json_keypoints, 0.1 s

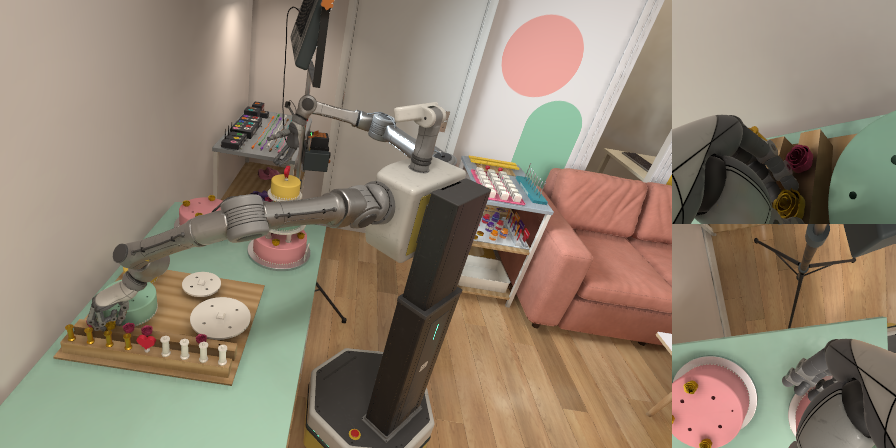R 703 72 340, 7 91 -41, -3 -41 -91, 104, tips 9 -10 133, 25 112 135, 6 113 135, -11 113 131. L 391 869 68, 1 4 -100, -26 -97 -4, 22, tips 16 -33 134, 26 -70 135, 6 -71 135, -11 -43 68. Base. Camera -629 1175 1027, 56 -66 -50, -70 -70 15
{"right": {"points": [694.9, -36.6, 389.2, 704.8, 97.8, 396.3, 701.1, 47.1, 283.5], "thumb": [8.8, -10.0, 133.1], "index": [24.9, 112.3, 134.9], "middle": [6.5, 112.7, 135.3], "ring": [-11.4, 113.1, 131.3]}, "left": {"points": [390.8, 864.2, 187.9, 386.0, 849.0, 67.1, 396.8, 889.6, 68.9], "thumb": [15.6, -32.6, 134.0], "index": [25.6, -70.5, 135.4], "middle": [6.3, -71.1, 135.0], "ring": [-10.9, -43.3, 68.4]}, "base": [0.0, 0.0, 0.000]}

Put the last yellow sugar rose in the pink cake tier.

{"right": {"points": [694.7, -36.7, 389.5, 704.5, 97.8, 396.5, 700.9, 47.1, 283.8], "thumb": [8.8, -9.9, 133.1], "index": [24.9, 112.2, 134.9], "ring": [-11.4, 113.0, 131.4]}, "left": {"points": [390.9, 864.4, 211.2, 388.2, 856.5, 90.7, 395.1, 882.5, 91.9], "thumb": [17.1, -44.6, 130.6], "index": [24.5, -62.4, 133.5], "middle": [6.3, -65.2, 133.2], "ring": [-10.9, -43.3, 65.4]}, "base": [0.0, -0.2, 0.000]}
